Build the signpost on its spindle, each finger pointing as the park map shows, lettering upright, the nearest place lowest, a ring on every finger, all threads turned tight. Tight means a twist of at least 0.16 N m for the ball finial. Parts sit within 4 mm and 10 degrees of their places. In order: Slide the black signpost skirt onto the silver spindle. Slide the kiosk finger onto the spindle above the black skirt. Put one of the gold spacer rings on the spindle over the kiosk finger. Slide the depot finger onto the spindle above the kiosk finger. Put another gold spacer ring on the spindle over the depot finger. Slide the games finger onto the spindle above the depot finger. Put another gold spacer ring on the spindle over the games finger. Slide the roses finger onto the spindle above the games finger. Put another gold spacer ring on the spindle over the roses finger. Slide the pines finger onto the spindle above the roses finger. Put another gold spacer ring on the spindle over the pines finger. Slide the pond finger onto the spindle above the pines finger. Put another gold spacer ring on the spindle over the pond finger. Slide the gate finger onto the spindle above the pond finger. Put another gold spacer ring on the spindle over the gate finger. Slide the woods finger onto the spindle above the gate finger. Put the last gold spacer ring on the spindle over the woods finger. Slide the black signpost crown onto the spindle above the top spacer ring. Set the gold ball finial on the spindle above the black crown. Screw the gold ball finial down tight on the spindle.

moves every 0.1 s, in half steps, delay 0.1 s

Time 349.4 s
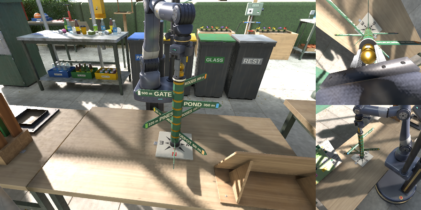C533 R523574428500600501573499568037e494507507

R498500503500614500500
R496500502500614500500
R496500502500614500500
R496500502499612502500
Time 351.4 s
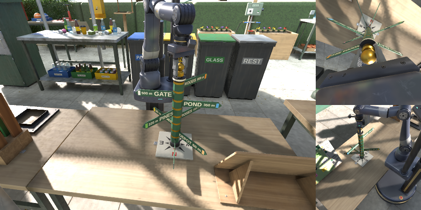C533 R523574428500600500418500443037e494507507

hold
R499498502
R499498502500498500500
R499498502500478500500
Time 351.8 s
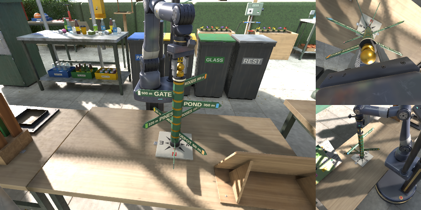C533 R523575428500600500418500443047e493507507

R499498502500450500500
R499498502500422500500
R497500501500400500500
R497500501500392500500
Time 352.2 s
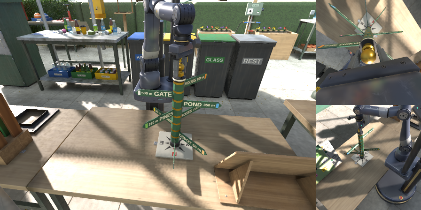C533 R523574428500600500451500413047e494507507

R499500502500390500500
R499498502500388500500
R499498502500388500500
R497498501500388500500
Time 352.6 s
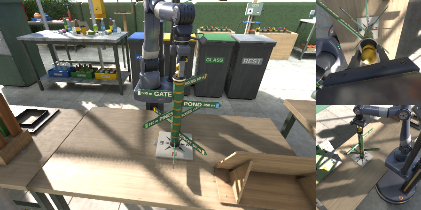C533 R523574428500600500531500405047e494507508

R497500501500388500500
R499500502500388500500
R499498502500388500500
R499498502500390500500
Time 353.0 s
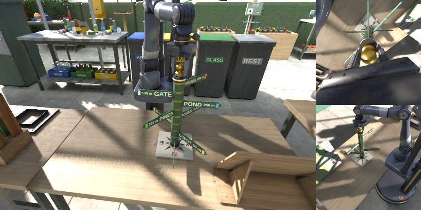C533 R523575428500600500592500461047e493507508

R497498501500390500500
R499500502500388500500
R499500502500388500500
R499500502500388500500
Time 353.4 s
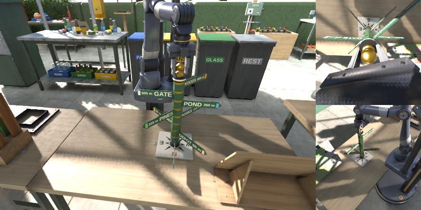C533 R523575428500600500591500542047e493507508

R497498501499390502500
R497498501499390502500
R499498502500388500500
R499500502500390500500
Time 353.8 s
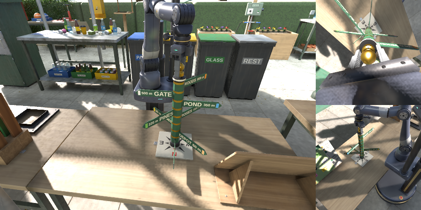C533 R523574428500600500529500596047e493507508

R497500501500388500500
R497498501500388500500
R499498502500390500500
R499500502499406502500
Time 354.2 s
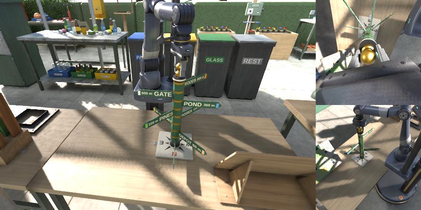C533 R523574428500600500448500585047e493507507

R499500502499430502483
R499498502500460500500
hold
R496498502
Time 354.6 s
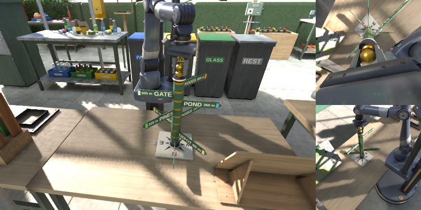C533 R523575428500600500416500555037e494507507

R496498502500504500500
R496498502500524500492
R496498502500550500500
R496498502500580500500
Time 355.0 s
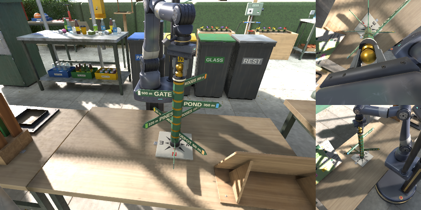C533 R523575428500600500424500564037e494507507

R496498502500602500500
R496498502500610500500
R496498502500614500500
R496498502498614499500
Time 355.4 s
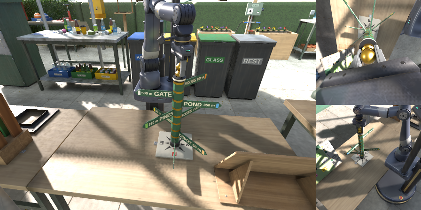C533 R523575428500600500487500599037e494507507

R496498502498612499500
R496498502498614499500
R496498502498616499500
R496498502498614499500
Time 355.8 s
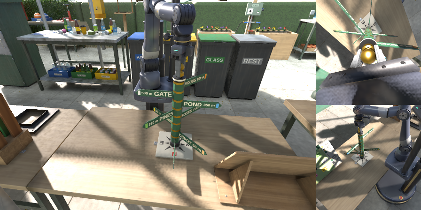C533 R523575428500600500566500575037e494507507

R496498502498614499500
R498498503498614499500
R498498503500614500500
R498498503500614500500
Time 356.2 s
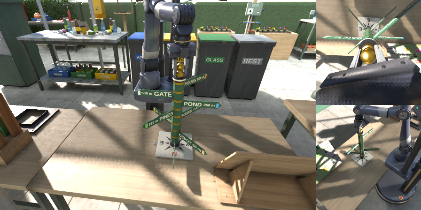C533 R523575428500600500600500501037e494507507

R498498503498614499500
R498498503498612499500
R498498503500610500500
R498498503498612499500
